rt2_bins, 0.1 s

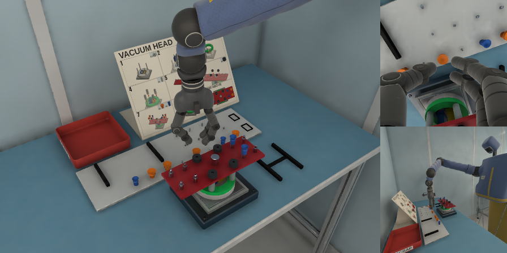R 786 -109 90, -3 -5 -100, -28 -96 6, 25, tips 0 -24 177, 15 22 178, -15 23 178. Base. Camera 101 261 755, 70 -35 -63, -45 -89 0

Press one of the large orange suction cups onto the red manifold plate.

0 128 128 122 128 128 128 214 128 128 128 128 128 128 128 128 128 128 128 128
